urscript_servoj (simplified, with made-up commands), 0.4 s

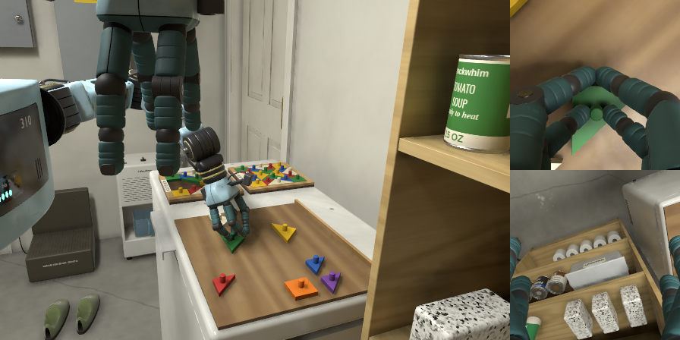R joints -17 137 46 90 136 -105 -57, 406 -267 398, 0 0 -100, 0 100 0, 112, tips 19 -66 131, 19 66 131, -19 66 131, -19 -66 131. L joints 106 70 -122 125 -111 52 -53, 466 231 43, 38 -17 -91, -41 -91 0, 0, tips 19 7 131, 19 -7 131, -19 -11 131, -19 14 131. Torso joints 683. Base. Camera 474 -575 473, 4 95 -32, 100 -3 2
right: servoj([-0.2999, 2.3886, 0.8063, 1.5730, 2.3799, -1.8387, -0.9900])
right: rq_move(0)
right: set_thumb([0.019, -0.066, 0.131])
right: set_index([0.019, 0.066, 0.131])
right: set_middle([-0.019, 0.066, 0.131])
right: set_ring([-0.019, -0.066, 0.131])
left: servoj([1.8423, 1.2225, -2.1339, 2.1740, -1.9440, 0.9004, -0.9171])
left: rq_move(255)
left: set_thumb([0.019, 0.007, 0.131])
left: set_index([0.019, -0.007, 0.131])
left: set_middle([-0.019, -0.011, 0.131])
left: set_ring([-0.019, 0.014, 0.131])
set_torso([0.683])
set_base([0.000, 0.000, 0.0000])

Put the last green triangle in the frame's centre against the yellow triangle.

left: servoj([1.8972, 1.2502, -2.0896, 2.1985, -1.8628, 0.9710, -0.9585])
left: set_thumb([0.019, 0.006, 0.130])
left: set_index([0.019, -0.003, 0.129])
left: set_middle([-0.019, -0.005, 0.129])
left: set_ring([-0.019, 0.009, 0.129])
set_base([0.000, 0.000, 0.0001])
